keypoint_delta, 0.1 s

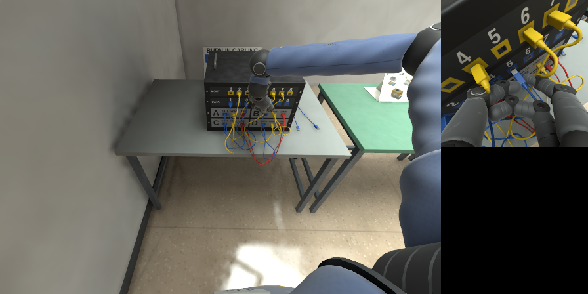R 204 569 826, 23 75 62, 77 25 -59, 0, tips 0 2 167, 15 26 177, -15 -24 120. Base. Head -14 46. Camera 1571, 0 73 69, 100 0 0

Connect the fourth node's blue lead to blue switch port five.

R501499504499501497499501497t500514490i500475491m500499499 B500500500 E500500
